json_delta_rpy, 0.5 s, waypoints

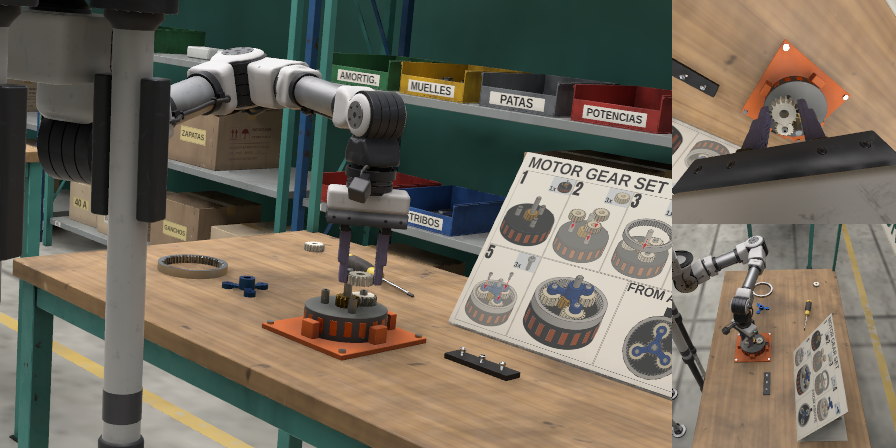R 403 -351 102, 0 1 -100, -43 90 1, 38. Base. Camera -1023 -893 464, 91 37 -19, 39 -92 9

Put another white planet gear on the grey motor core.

{"arm": {"position": {"x": -0.1, "y": 6.8, "z": -12.5}, "rotation": {"roll": 0.0, "pitch": 0.1, "yaw": 1.1}, "grip": 0.00}, "base": {"forward": -0.2, "left": 0.0, "turn_left": 0.0}}
